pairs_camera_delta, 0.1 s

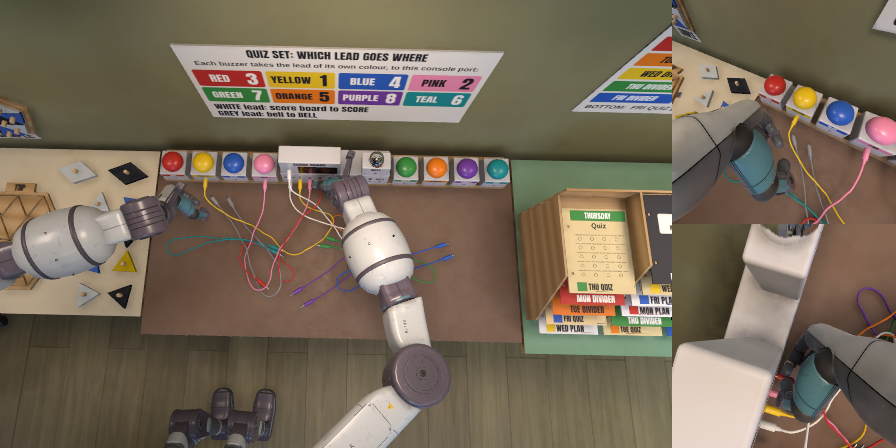R -51 -113 1235, -74 -20 64, 61 22 76, 0, tips 23 45 133, 27 69 136, 9 56 79. L -376 -44 1145, 50 22 84, 66 52 -53, 11, tips 24 -36 133, 26 -80 136, 8 -55 92. Base. Camera 1236, 1 -22 -98

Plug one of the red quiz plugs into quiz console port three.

R: position x=-1 y=-9 z=+0 rotation rx=+0.1 ry=-0.1 rz=+0.0 grip=+1 thumb thumb_x=+4 thumb_y=+20 thumb_z=-11 index index_x=+4 index_y=-20 index_z=-13 middle middle_x=+0 middle_y=+0 middle_z=+0 | L: position x=+0 y=-1 z=+1 rotation rx=-0.1 ry=+0.0 rz=+0.0 grip=+1 thumb thumb_x=+0 thumb_y=+0 thumb_z=+0 index index_x=+0 index_y=+1 index_z=+0 middle middle_x=+0 middle_y=+0 middle_z=+0 | base forward=+0 left=+0 turn_left=+0.0
